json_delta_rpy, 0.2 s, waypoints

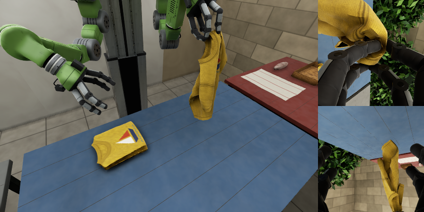R 450 -232 298, 30 64 -71, -91 42 1, 111, tips 18 -63 147, 18 63 146, -18 63 146, -18 -63 147. L 493 146 469, 70 5 -71, 71 5 71, 0, tips 19 22 145, 18 6 142, -18 -7 148, -18 2 147. Base. Camera 886 -248 612, -66 35 -67, 45 89 2

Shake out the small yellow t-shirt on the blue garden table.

{"right": {"position": {"x": -0.6, "y": 0.5, "z": 0.5}, "grip": 0.87, "thumb": {"thumb_x": 0.0, "thumb_y": 0.4, "thumb_z": 0.0}, "index": {"index_x": 0.0, "index_y": 0.1, "index_z": -0.1}, "middle": {"middle_x": 0.0, "middle_y": 0.1, "middle_z": -0.1}, "ring": {"ring_x": 0.0, "ring_y": -0.9, "ring_z": -0.5}}, "left": {"position": {"x": -3.6, "y": -37.8, "z": 0.3}, "rotation": {"roll": 0.3, "pitch": 0.1, "yaw": 0.4}, "thumb": {"thumb_x": -0.6, "thumb_y": -24.4, "thumb_z": -10.7}, "index": {"index_x": 0.0, "index_y": 29.0, "index_z": -24.4}, "middle": {"middle_x": 0.0, "middle_y": 44.1, "middle_z": -33.5}, "ring": {"ring_x": 0.0, "ring_y": -40.2, "ring_z": -32.1}}, "base": {"forward": 5.2, "left": 25.2, "turn_left": 1.4}}
